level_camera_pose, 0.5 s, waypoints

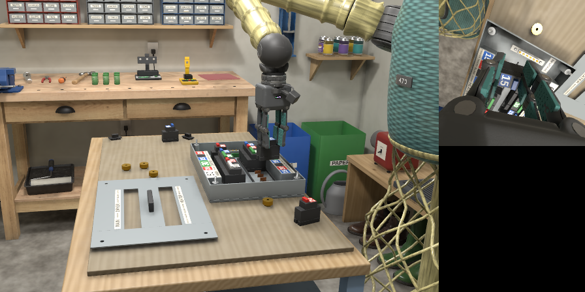R 145 362 1196, 1 100 0, -93 1 -37, 33. Base. Camera 528, 1 31 95, 100 -2 0
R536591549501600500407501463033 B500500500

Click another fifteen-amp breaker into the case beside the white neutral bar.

R536603554502600500402502480023
